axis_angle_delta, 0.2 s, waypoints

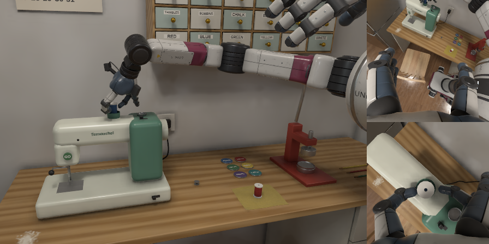R 688 -572 306, 33 -38 -86, -69 -72 6, 41, tips 0 -30 129, 23 102 130, 0 28 131, -23 99 133. L 431 52 577, 21 -70 -68, -93 -35 8, 126, tips 0 76 145, 23 -74 147, 0 -74 147, -23 -74 147. Camera 716 391 555, -26 -92 -30, -96 27 1

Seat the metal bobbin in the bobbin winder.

right position: 0.0 0.0 1.3; gripper: 4.1; thumb: 0.0 0.0 0.0; index: 0.0 0.1 -0.1; middle: 0.0 0.0 0.0; ring: 0.0 0.4 -0.4
left position: 0.0 0.0 0.0
